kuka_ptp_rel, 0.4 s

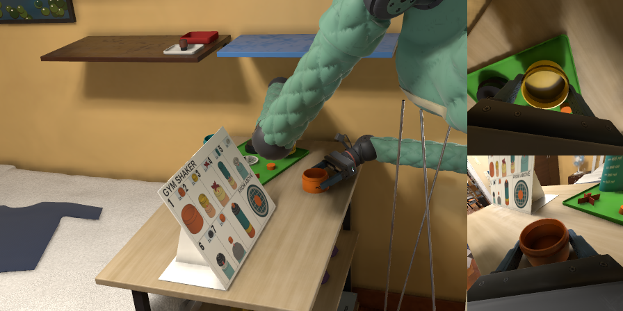R joints -3 6 -23 90 78 -62 93, 550 102 28, 7 95 -29, 100 -7 0, 85. L joints 34 13 -45 72 32 -90 115, 816 58 51, 0 0 -100, -98 19 0, 84. Torso joints 945. Base. Camera -829 1044 889, 82 -39 -41, -46 -88 -9

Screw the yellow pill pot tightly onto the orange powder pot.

R: GRIP(74.8)
L: PTP_REL {A1 -5.52, A2 5.27, A3 0.75, A4 16.31, A5 0.56, A6 -7.07, A7 5.35}
L: GRIP(73.9)
